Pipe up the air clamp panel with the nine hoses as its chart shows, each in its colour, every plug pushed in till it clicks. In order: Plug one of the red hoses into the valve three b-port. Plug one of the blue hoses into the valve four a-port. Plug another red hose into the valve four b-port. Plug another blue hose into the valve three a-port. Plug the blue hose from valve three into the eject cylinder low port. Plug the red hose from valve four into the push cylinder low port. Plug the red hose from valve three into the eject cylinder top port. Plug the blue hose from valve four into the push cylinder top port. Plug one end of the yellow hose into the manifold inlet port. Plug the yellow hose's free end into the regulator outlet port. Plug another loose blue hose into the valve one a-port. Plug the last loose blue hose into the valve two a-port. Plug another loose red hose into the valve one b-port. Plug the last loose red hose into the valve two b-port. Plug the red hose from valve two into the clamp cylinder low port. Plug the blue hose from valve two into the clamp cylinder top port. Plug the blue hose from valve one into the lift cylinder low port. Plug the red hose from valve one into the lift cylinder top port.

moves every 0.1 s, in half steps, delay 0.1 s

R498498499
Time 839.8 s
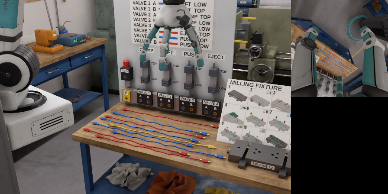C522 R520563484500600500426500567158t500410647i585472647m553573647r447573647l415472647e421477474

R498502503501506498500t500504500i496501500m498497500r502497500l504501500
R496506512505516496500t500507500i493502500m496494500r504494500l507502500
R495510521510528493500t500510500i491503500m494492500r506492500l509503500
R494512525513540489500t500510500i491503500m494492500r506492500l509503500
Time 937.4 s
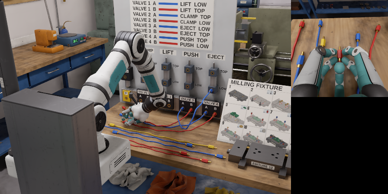C522 R470694648433564538574562525024t500475647i523493647m508512646r512483593l487496646e483573568

Rm500500501
Rm500501501l499501501
Rm500502502
Rm499503502l498502501
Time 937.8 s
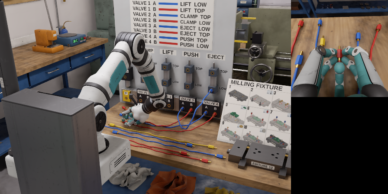C522 R470695648434564538574562525023t500475647i523493647m508510646r512483593l487495646e483574568

Rm493493497l509505497
Rm489488490l515507490
hold
Rm491491491l511506491
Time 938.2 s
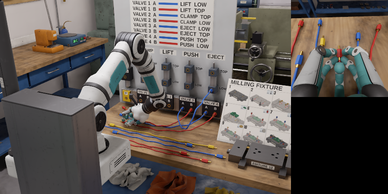C522 R470695648434564538574562525021t500475647i523493647m507508646r512483593l490496646e483574568

Rl510507493
Rm490492493
hold
hold
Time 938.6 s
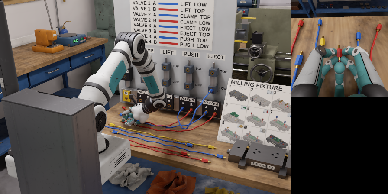C522 R470695648434564538574562525021t500475647i523493647m507507645r512483593l491496645e483574568

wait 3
R500496497
hold
R501494498
R501492498
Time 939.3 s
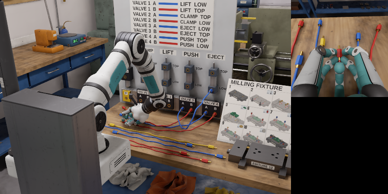C522 R470695648434564538574562525021t500475647i523493647m507508645r512483593l490496645e483574568

R501490498
R500486497
R500480497
R501472496
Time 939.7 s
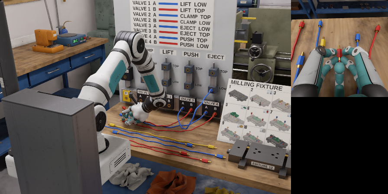C522 R470693648434564538574562525021t500475647i523493647m507508645r512483593l490496645e483573567

R501470496
R501478498
hold
hold
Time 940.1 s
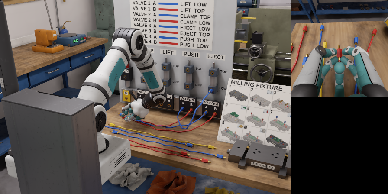C522 R470688647434564538574562525021t500475647i523493647m507508645r512483593l490496645e482569566

hold
R505476494503500500500
R509450487504502498500
R517422483504508495500
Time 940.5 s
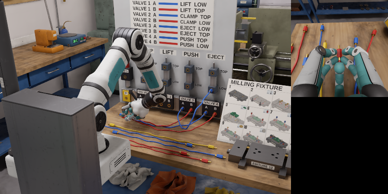C522 R471687647434564538574562526021t500475647i523493647m507508645r512483593l490496645e482568565

R524406481502514494500
R534398478499520494500
R539402477496524495500
R548408478495530494500
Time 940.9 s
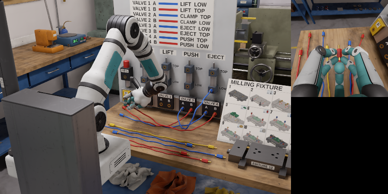C522 R476668644440566545579558519021t500475647i523493647m507508645r512483593l490496645e478554553

R553414482494534495500
R556426484492536497500
R558438485494538498500
R557448487493538500500
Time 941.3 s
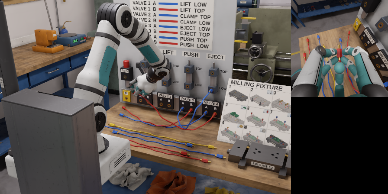C522 R487651641455570555583556497021t500475647i523493647m507508645r512483593l490496645e472543539

R555454489493538500500
R556462491494538501500
R558468493496538502500
R558474495495538504500
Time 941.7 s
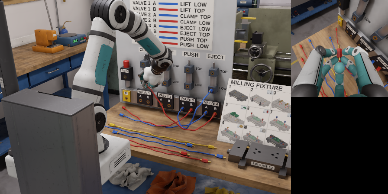C522 R500641639472573562578555471021t500475647i523493647m507508645r512483593l490496645e469538531

R558480495496538505500
R560484496498538506500
R558490498497538508500
R557494500497538508500
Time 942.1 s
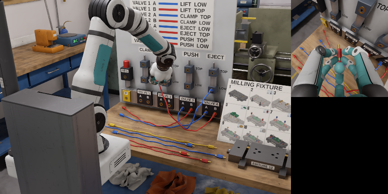C522 R513637639487574566564557449021t500475647i523493647m507508645r512483593l490496645e469537528

R558498503498538506500
R558504505500538507500
R557510507500536510500
R559518511500536510500
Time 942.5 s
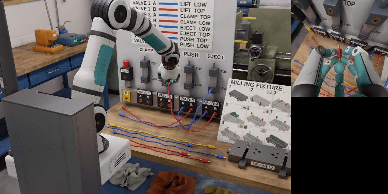C522 R525637640501575566544559433021t500475647i523493647m507508645r512483593l490496645e471538529

R559526514500536510500
R555538520500534510500
R547544524501528508500
R533540522499516504500
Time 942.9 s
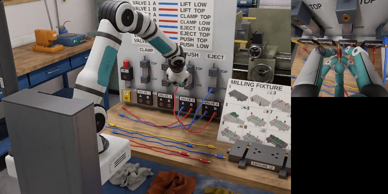C522 R538643643511575565520562424021t500475647i523493647m507508645r512483593l490496645e476542535

R518530516499506502500
R509514509500502500500
R502502504
hold
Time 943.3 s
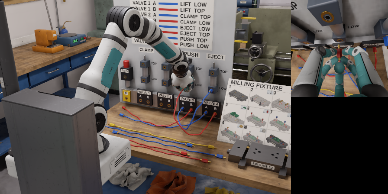C522 R543650648514576563513562422021t500475647i523493647m507508645r512483593l490496645e480547541

hold
hold
R509498509500502500500
R515500516500504500500
